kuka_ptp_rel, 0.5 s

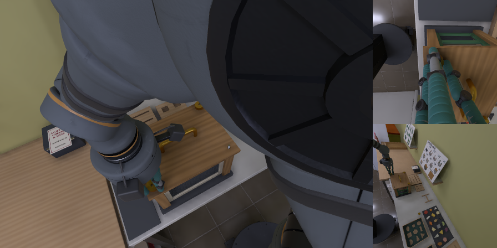R joints -64 30 16 119 -14 52 -113, 374 314 214, 0 0 -100, 72 70 0, 25. Torso joints 857. Base. Camera 192 273 670, 53 -19 -82, -46 -89 -9

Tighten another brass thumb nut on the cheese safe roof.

PTP_REL {A1 -9.70, A2 13.46, A3 2.63, A4 -4.15, A5 -0.72, A6 1.86, A7 53.97}
GRIP(0.0)
